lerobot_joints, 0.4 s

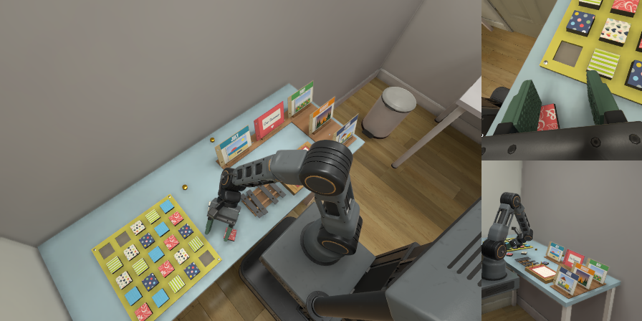R joints -21 20 126 -117 -64 -143, 325 265 66, -37 72 -59, 88 47 1, 56. Torso joints 392. Base. Camera 143 387 920, 34 -37 -86, -68 -73 5
{"j1.pos": -21.3, "j2.pos": 20.3, "j3.pos": 125.9, "j4.pos": -116.6, "j5.pos": -63.8, "j6.pos": -143.0, "grip.pos": 59, "t1.pos": 392.1, "forward.pos": 0.0, "left.pos": 0.0, "turn_left.pos": 0.0}

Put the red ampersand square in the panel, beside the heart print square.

{"j1.pos": -17.1, "j2.pos": 20.9, "j3.pos": 128.9, "j4.pos": -123.5, "j5.pos": -66.8, "j6.pos": -149.4, "grip.pos": 59, "t1.pos": 392.2, "forward.pos": 0.0, "left.pos": 0.0, "turn_left.pos": 0.0}
